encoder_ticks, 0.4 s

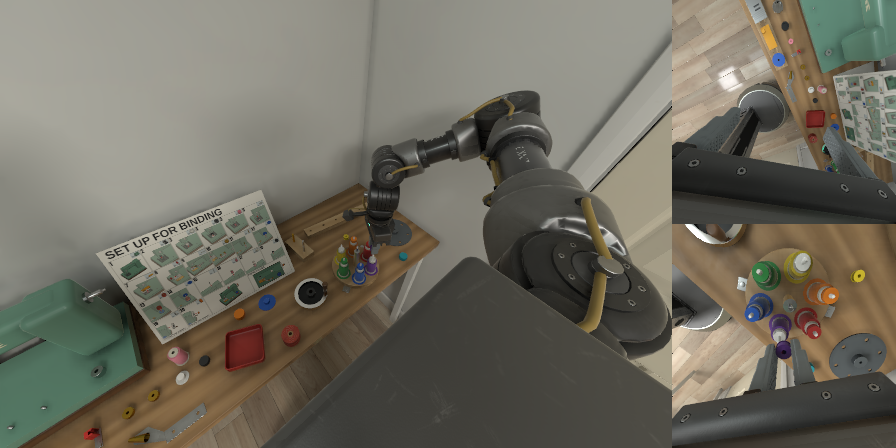R joints 92 64 -120 112 -63 -10 -104, 408 -440 134, 0 0 -100, 86 -51 0, 19. L joints 150 40 -122 131 -69 39 -133, 379 280 482, 0 0 -100, 78 -62 0, 110. Torso joints 813. Base. Camera 111 -50 748, 53 -43 -73, -63 -78 0
3092,2771,680,3318,1335,1939,869,19,3758,2507,655,3541,1266,2496,535,110,813,0,0,2048

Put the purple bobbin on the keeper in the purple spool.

3073,2770,677,3322,1350,1926,870,10,3759,2508,655,3542,1266,2496,535,110,813,0,0,2048
